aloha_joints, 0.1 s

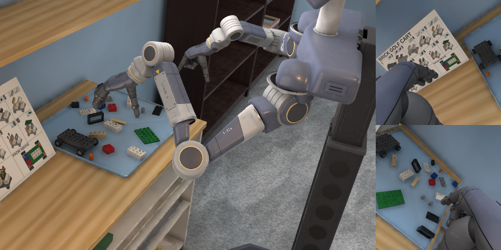R joints 61 70 -78 122 49 -87 52, 451 -208 256, 0 0 -100, 100 0 0, 72, tips 15 -12 123, 15 106 124, 6 44 75, -10 40 66, -21 39 60. L joints 42 67 -51 98 43 -98 30, 551 226 317, 0 0 -100, -100 0 0, 96, tips 15 12 123, 21 -106 124, 4 -106 125, -13 -107 122, -28 -104 102. Torso joints 581. Base. Camera 32 1427 1098, 21 -82 -53, -94 -31 11
[0.726, 1.161, -0.891, 1.704, 0.759, -1.705, 0.521, 1.00, 0.015, 0.012, 0.123, 0.021, -0.106, 0.124, 0.004, -0.106, 0.125, -0.013, -0.107, 0.122, -0.028, -0.104, 0.102, 1.072, 1.229, -1.364, 2.122, 0.848, -1.525, 0.900, 0.75, 0.015, -0.012, 0.123, 0.015, 0.106, 0.124, 0.006, 0.044, 0.075, -0.010, 0.040, 0.066, -0.021, 0.039, 0.060, 0.581, 0.000, 0.000, 0.000]

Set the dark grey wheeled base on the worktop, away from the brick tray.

[0.721, 1.162, -0.893, 1.689, 0.757, -1.697, 0.516, 1.00, 0.015, 0.012, 0.123, 0.021, -0.106, 0.124, 0.004, -0.106, 0.125, -0.013, -0.107, 0.122, -0.028, -0.104, 0.102, 1.064, 1.229, -1.366, 2.108, 0.847, -1.521, 0.896, 0.75, 0.015, -0.012, 0.123, 0.015, 0.106, 0.124, 0.006, 0.043, 0.075, -0.010, 0.040, 0.066, -0.021, 0.039, 0.060, 0.581, 0.024, 0.000, 0.037]
